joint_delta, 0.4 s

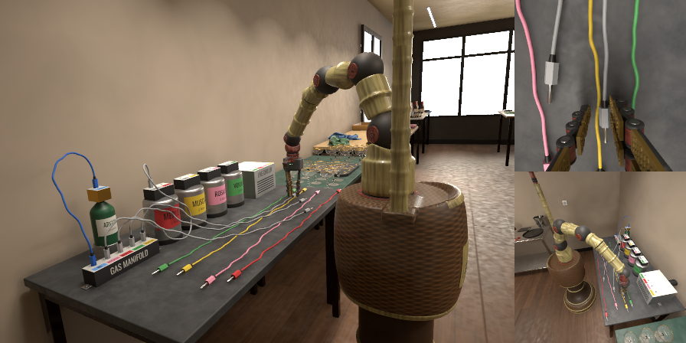R joints 39 28 55 50 0 46 50, 552 -420 791, 1 0 -100, 100 1 1, 28. Torso joints 209. Base. Camera -141 1105 1265, 50 -84 -21, -87 -50 -6

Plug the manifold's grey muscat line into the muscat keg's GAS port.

R479566451459439592558500
